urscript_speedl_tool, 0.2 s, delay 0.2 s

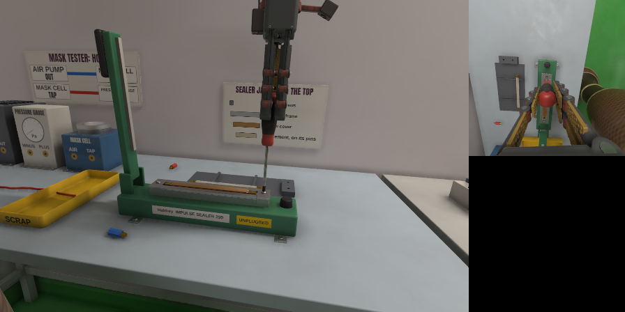R 73 47 485, -1 100 1, -8 1 -100, 31. Base. Camera 296, 1 29 96, 100 -3 0

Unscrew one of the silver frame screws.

speedl(in_tool([-0.004, 0.012, -0.018, -0.01, 0.00, 1.55]), a=5)
rq_move(255)
set_base([0.000, 0.000, 0.00])
